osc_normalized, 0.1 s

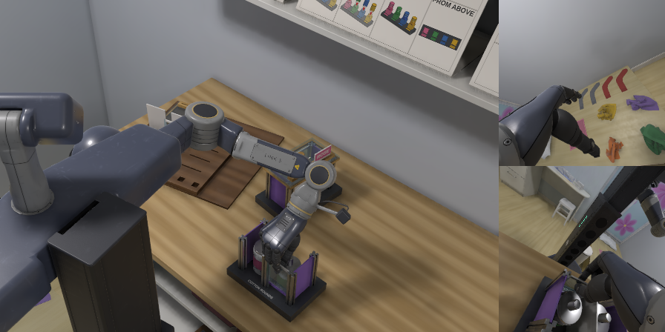R -227 -402 126, 1 12 -99, 29 95 12, 0, tips 15 39 124, 16 53 126, 7 45 63, -10 43 57, -21 40 53. L 544 -43 337, 0 0 -100, -100 0 0, 96, tips 15 12 123, 21 -106 124, 4 -106 125, -13 -107 122, -28 -104 102. Base. Camera -668 465 1292, 39 -64 -66, -85 -53 1

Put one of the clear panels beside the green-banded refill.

[0.000, -0.002, 0.004, 0.000, 0.000, 0.000, 1.00, 0.000, -0.008, 0.000, 0.000, 0.011, 0.002, 0.000, 0.000, 0.000, 0.000, 0.000, 0.000, 0.000, 0.000, 0.000, 0.000, 0.000, 0.000, 0.000, 0.000, 0.000, -1.00, 0.000, 0.000, 0.000, 0.000, 0.000, 0.000, 0.000, 0.000, 0.000, 0.000, 0.000, 0.000, 0.000, 0.000, 0.000, 0.000, 0.000, 0.000]
